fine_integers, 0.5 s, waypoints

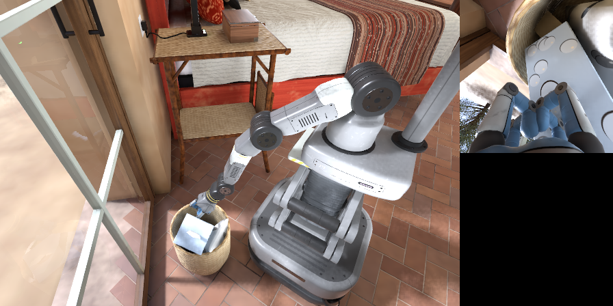R 281 -411 311, 29 -47 -83, 85 52 1, 0, tips 0 -10 64, 7 0 70, 0 3 77, -7 0 70. Camera 660 28 1171, -60 -42 -68, -57 82 0
28052,-41091,31148,12741,22696,-3725,0,0,-973,6438,703,0,6965,0,250,7682,-696,0,6964

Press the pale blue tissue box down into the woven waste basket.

27145,-41367,33114,13253,23311,-3380,715,0,-573,11038,1103,0,1865,0,2153,1916,-1296,0,1562
